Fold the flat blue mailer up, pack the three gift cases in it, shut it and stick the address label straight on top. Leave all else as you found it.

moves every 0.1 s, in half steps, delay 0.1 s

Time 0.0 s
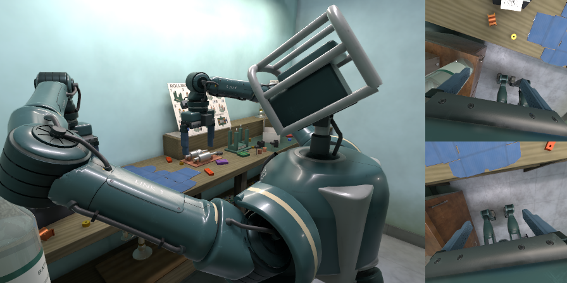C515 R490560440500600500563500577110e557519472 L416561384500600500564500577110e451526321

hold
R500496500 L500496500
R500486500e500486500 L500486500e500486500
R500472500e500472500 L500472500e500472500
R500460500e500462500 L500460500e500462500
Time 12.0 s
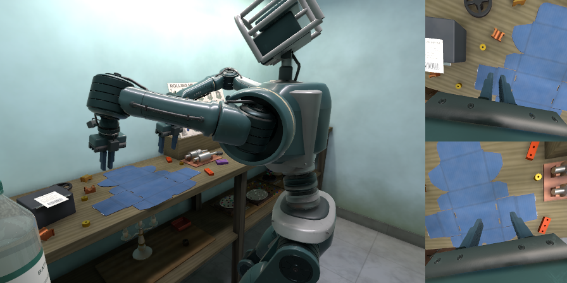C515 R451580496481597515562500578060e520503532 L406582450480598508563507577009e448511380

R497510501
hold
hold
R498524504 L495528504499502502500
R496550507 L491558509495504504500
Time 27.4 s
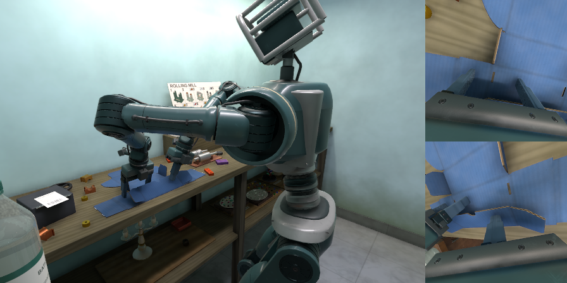C515 R458604478464592486563535569000e520519537 L427611461480596518567500575089e447523387

hold
hold
hold
hold
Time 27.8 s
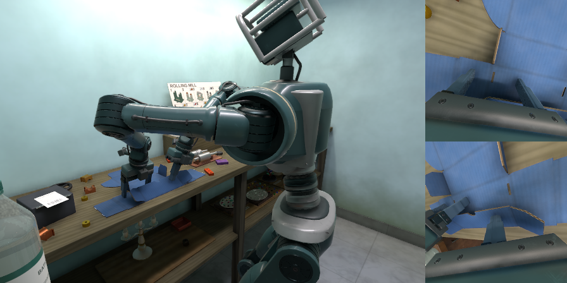C515 R458605479464592486564535569000e520519537 L427611461480596518567500575089e447523387

hold
hold
hold
hold
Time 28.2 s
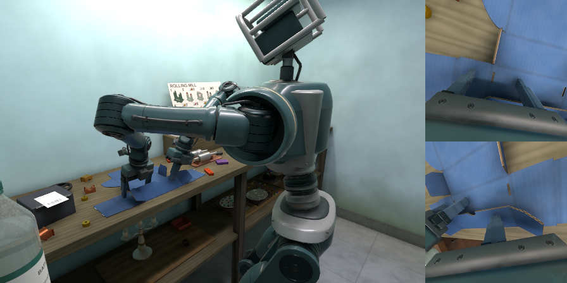C515 R458605479464592486564535569000e520519537 L427611461480596518567500575089e447523387

hold
hold
hold
hold
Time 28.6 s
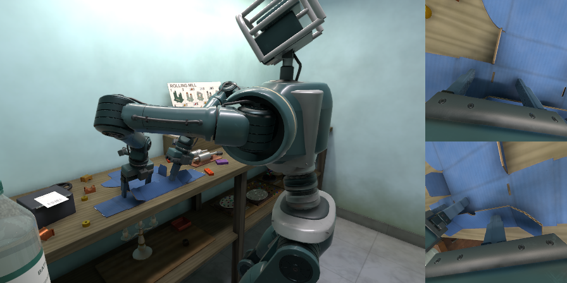C515 R458605479464592486564535569000e520519537 L427611461480596518567500575089e447523387

hold
hold
hold
hold
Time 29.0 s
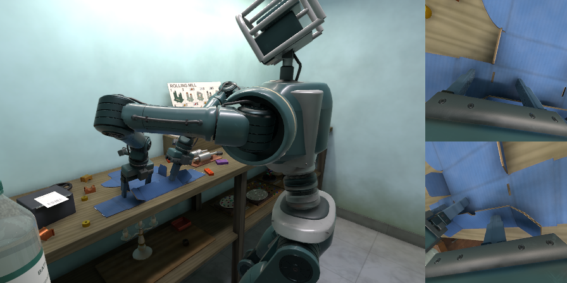C515 R458605479464592486564535569000e520519537 L427611461480596518567500575089e447523387

hold
hold
hold
hold
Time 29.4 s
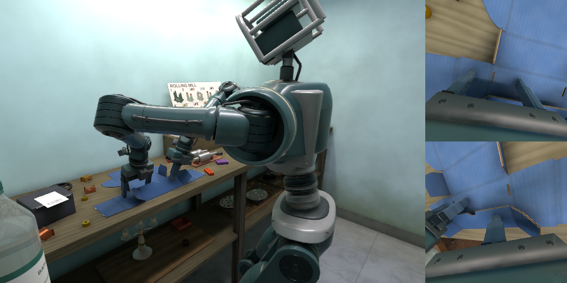C515 R458605479464592486564535569000e520519537 L427611461480596518567500575089e447523387

hold
hold
hold
hold
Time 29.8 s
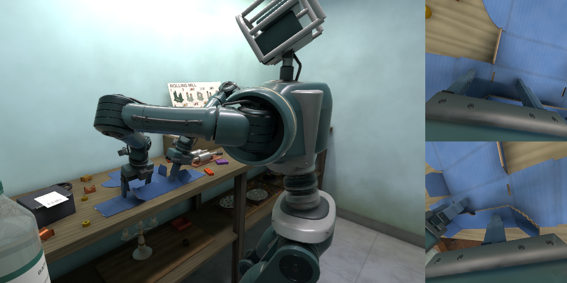C515 R458605479464592486564535569000e520519537 L427611461480596518567500575089e447523387

hold
hold
hold
R499510502501504498500
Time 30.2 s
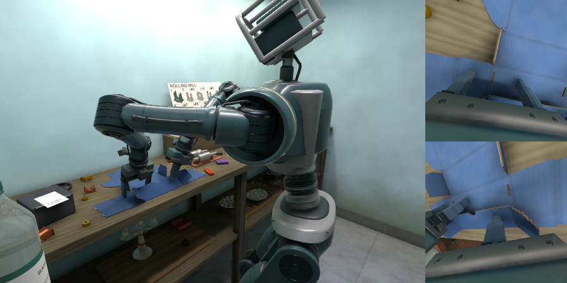C515 R458605479464592486564535569000e520519537 L427611461480596518567500575089e447523387

R510496494497514494500
R526482482490524490500
R537472474486530488500
R537468474487534486540
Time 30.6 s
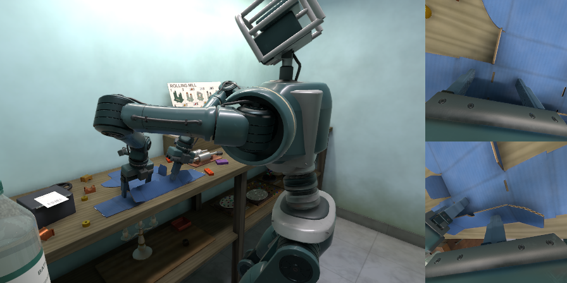C515 R462602476466593486573535558000e521517538 L427611461480596518567500575089e447523386

R536474479485542485540
R539486482482550483540e508488507
R541496488482556483537e506498506
R542502493482560483500e509506509
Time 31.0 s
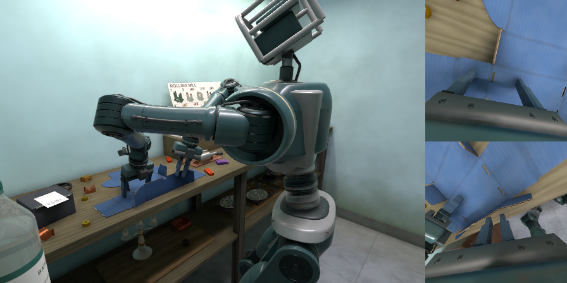C515 R469597472471594485589532531022e522515539 L427611461480596518567500575089e447523387

R543506496480560482500
R541508499480560482500
R539516507483562482500
R540522515485562481500
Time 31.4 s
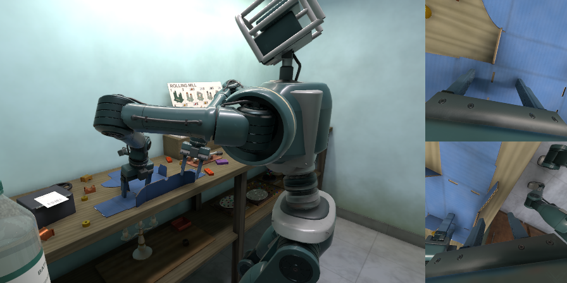C515 R479598471476596483596522485050e525518542 L427611461480596518567500575089e447523386

R540524519485562481500
R534522521484558483500e528520524
R513518527487544486500e525510520
R486512534493526492500e519504515
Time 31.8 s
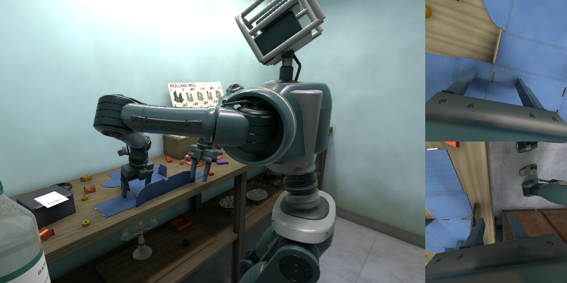C515 R488603475481596481578503438050e531523548 L427611461480596518567500575089e447523386

R464506533497512496500e510506507
R452504526e498508499
R445500514e485500490
R442500498
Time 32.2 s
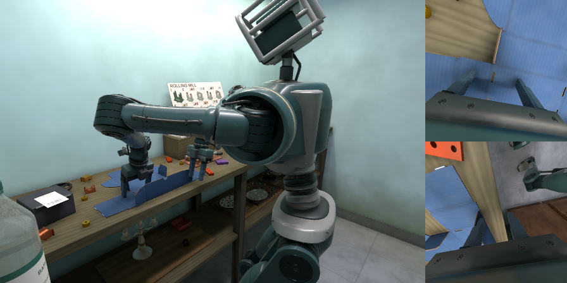C515 R482604481482597481573500431050e532524549 L427611461480596518567500575089e447523386

R444500481
R454500471
R468500467
R479502468500500500460
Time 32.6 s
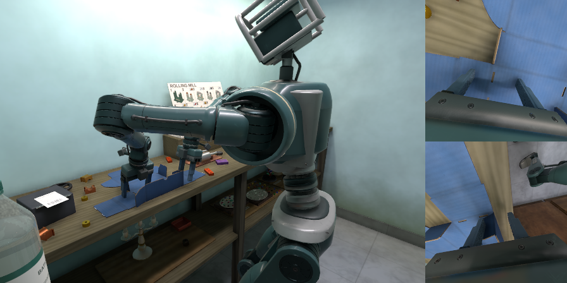C515 R470604478482597481573500431050e524525542 L427611461480596518567500575089e447523386

R488502480500500500460
R491502495500500500460
R492502502500498500465
R491502504
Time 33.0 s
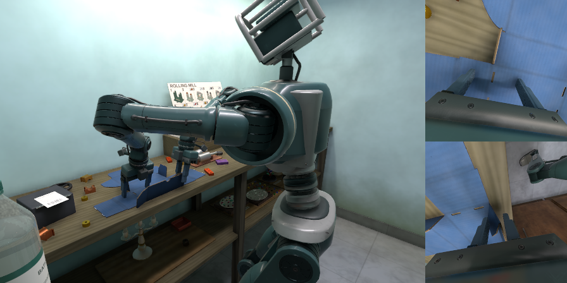C515 R468604474482597481573500431026e522525540 L427611461480596518567500575089e447523387

hold
R500502500498500499500
hold
hold
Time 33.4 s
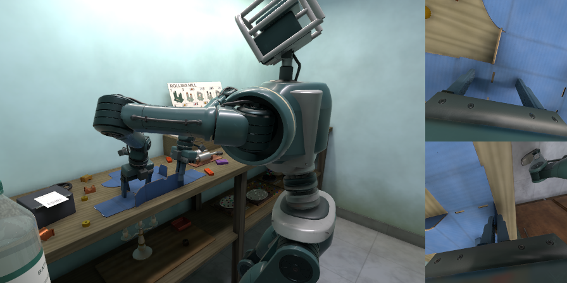C515 R466604475481597482573501431007e522525540 L427611461480596518567500574089e447522386

hold
R502500501496498500539
R498498508495498502500
R495496513494500503500
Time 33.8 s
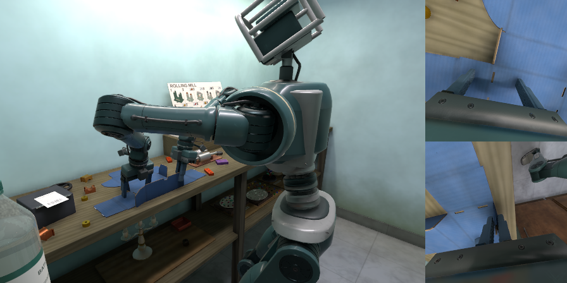C515 R467603476481596481573501432020e523525541 L427611461480596518567500574089e447523386

R493496512494500503500
R494488511494500503500
R499476511
R504456514495498504500
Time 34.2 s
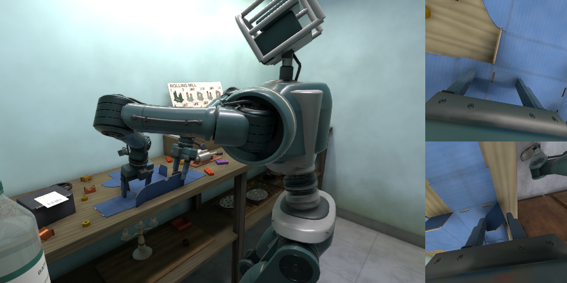C515 R466601478478595477573500431045e525526543 L427611461480596518567500574089e447523386

R503442515495492504489
R492454523498474504500
R479476527504454502500
R470494530509444500500
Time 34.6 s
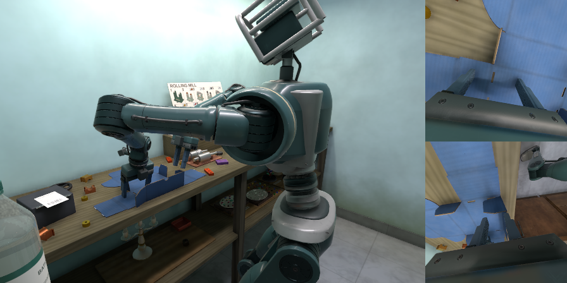C515 R465590483480594472584502446035e530522547 L427611461480596518567500574089e447523386

R468502530509440500500 L501516498498500499461
R468504530509440500500 L504496502
R468504530511440501500 L503476504496502498460
R468504530511438501500e470502472 L496458503496502495460e503476499
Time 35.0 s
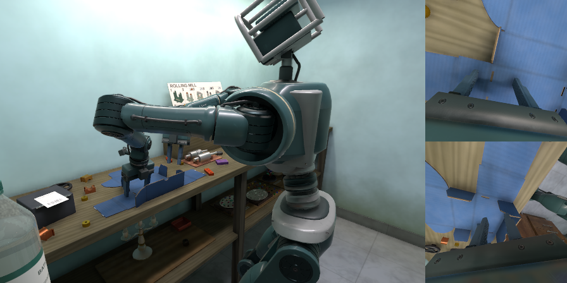C515 R459591489491596472598504483035e527525545 L428610462481597517567500574071e447522387

R470502531511438501500 L491458495493502492462e503476504
R469502533511440501500 L484472491489502487500
R467504532508440502500 L477486492484500483500
R467504532508438502500 L475496505484500483500
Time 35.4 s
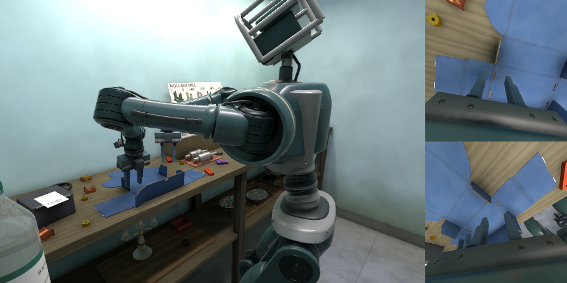C515 R451591497503598479594504534035e518526536 L424602460490599509568500573030e447519389

R469504533511440501492 L475500516485500485500
R470510531511444501500 L477502522485500485500
R472520526507450499500 L481502519487500486500
R482538517501468498500 L489502512
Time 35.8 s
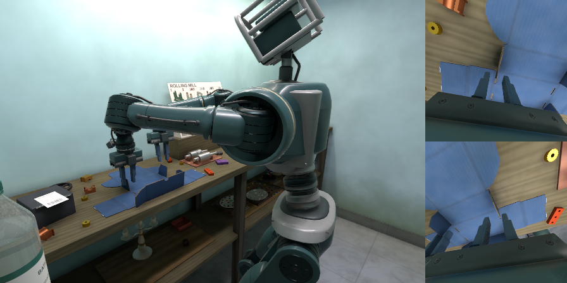C515 R445593504511599488572501569027e511529527 L419602464502600498568500573028e448524401

R492552507497488496500 L495500504
R499556502496498495500
R499548502496500495474
R499528502
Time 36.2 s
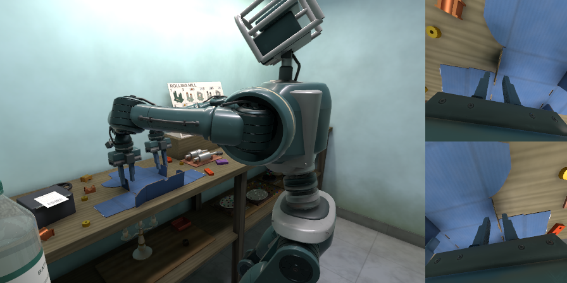C515 R444603505514598486568500573026e509534524 L419602465502600498568500573028e449525402

R498510499
hold
hold
hold
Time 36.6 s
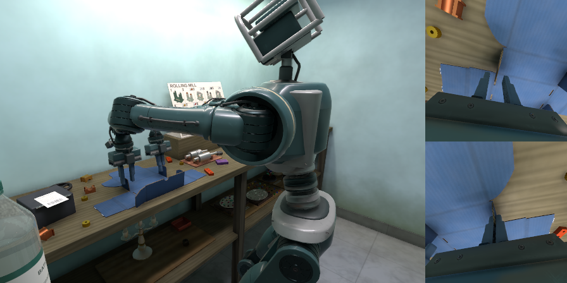C515 R444606505515598486568500573002e509537522 L419602465502600498568500573028e449524402

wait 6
L503500499
hold
hold
hold
R503496499509502509500
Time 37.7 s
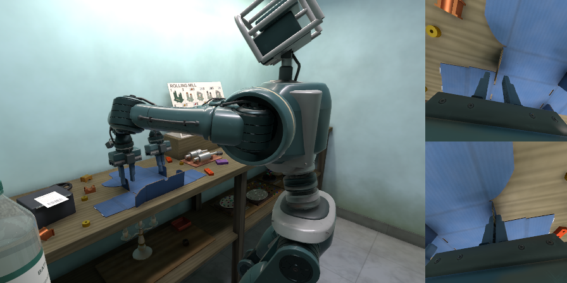C515 R444606505515598486568500573002e509537522 L419602465502600498568500573028e449524402

R504492497519502519500
R507490495522500526500
R508490493524500527500
R508490493524500527500
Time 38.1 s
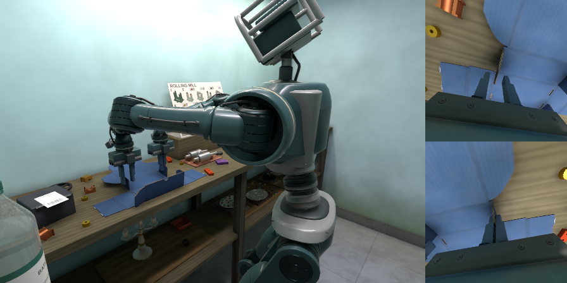C515 R445604504500600499569500573002e512532529 L419602465502600498568500573028e449524402

R507492492526500528500
R508494493526500528500
R508494493526500528500e504468502
R508494493526500528500e498470495
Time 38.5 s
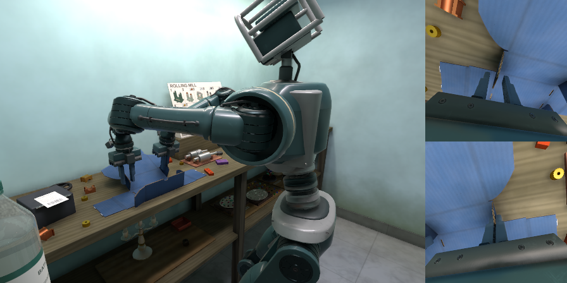C515 R447602502480596518569501573002e515525533 L419602465502600498568500573028e449524402

R509496491524498527500 L500500500500500500472
R508496493522500523500 L500500500
R506496494519500519500
R502498496512500511500
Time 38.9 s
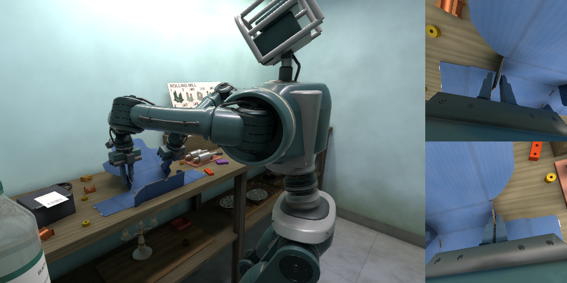C515 R448601500463587534569501573002e515520532 L419602465502600498568500573012e449524402

R500500500504500505522
hold
hold
hold
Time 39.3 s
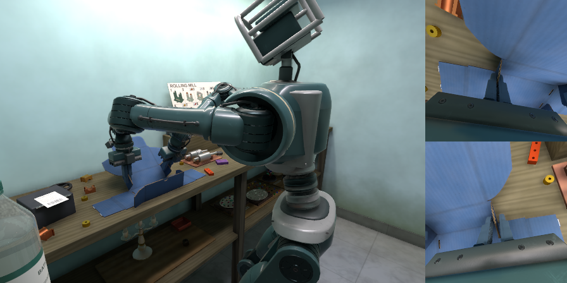C515 R449600500460584537568501573024e514520531 L419602465502600497568500573002e449524402

R502498496
R514482487497500496500
R526464478493500492500
R533454472492500489500 L502500496509500509500
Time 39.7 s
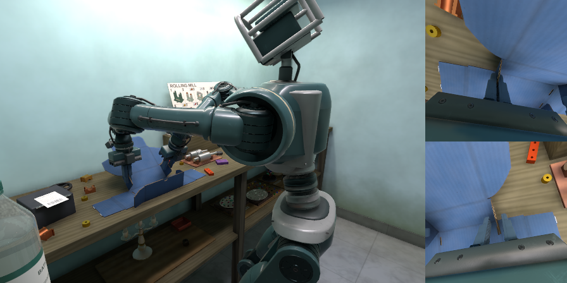C515 R451598498461585535568501573024e514519531 L419602465503600497568500573002e449524402

R538454475492500489476 L505500496516500517500
R551464498490500490500 L506500494518500521500
R562478529490500490500 L507500492520500522500e495476450
R566498554491500488500 L506500494520500522500e498476453
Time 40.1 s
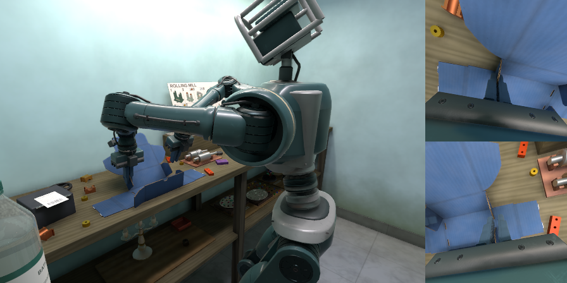C515 R460589496468590529568501573006e519513534 L420602464490599508568501573002e447522394

R567512566493500487500 L507502492521500520500e499484456
R560530573498500487500 L507504492519502519500
R553540574501500489500 L508502493518502521500
R551546573501502489500 L507502495520500522500
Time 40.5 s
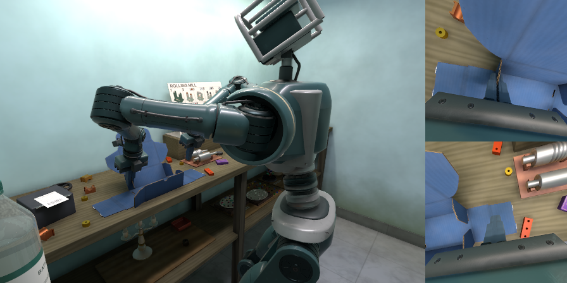C515 R474593511476594526568497573000e532512547 L422602462475594523568500573002e447518385

R547546569503502490500 L507504492520500522500
R534550550502500492500 L507504492520500522500
R519552528e508518507 L506506494519500519500
R507550513501500498500e492520498 L505506496517500518500
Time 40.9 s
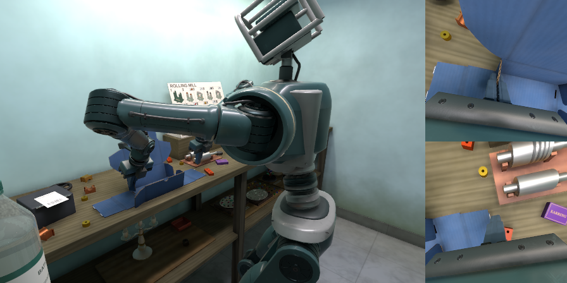C515 R483604523482595527568492573000e542517554 L423603461461584536568500573002e447519377

R499544502 L505504496516500517500
R499528497 L504504497510500510500
L500506500
hold
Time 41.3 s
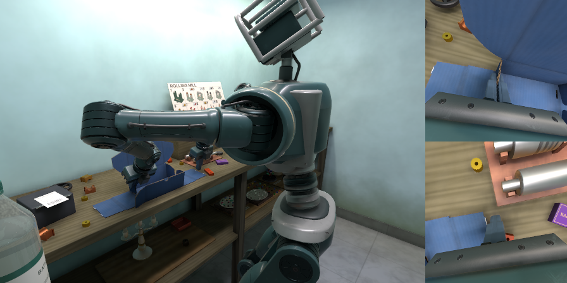C515 R484611524482595527568492573000e541521554 L424604460453577544568500573002e447524371

hold
hold
R490504497
R482502495
R479502493
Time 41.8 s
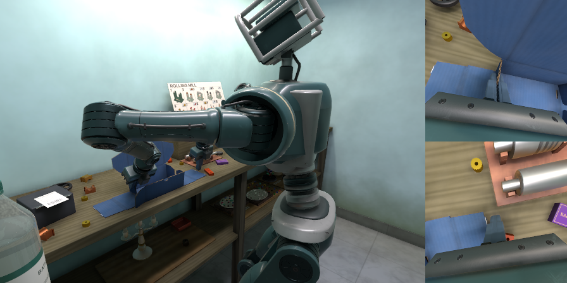C515 R484611524483595527568491573000e540521553 L424604460453577543568500573002e447525371

R483502493
R489500492
R490498493496500503500
R490492493491500509500
